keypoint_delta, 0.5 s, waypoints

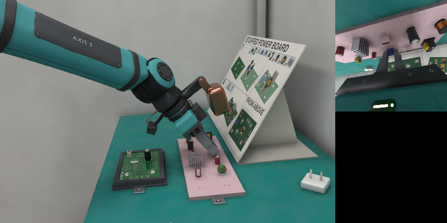R 84 315 693, 59 81 2, -4 0 100, 17. Camera 344, -2 29 96, 100 8 0

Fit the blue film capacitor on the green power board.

R495471501500500506500500493
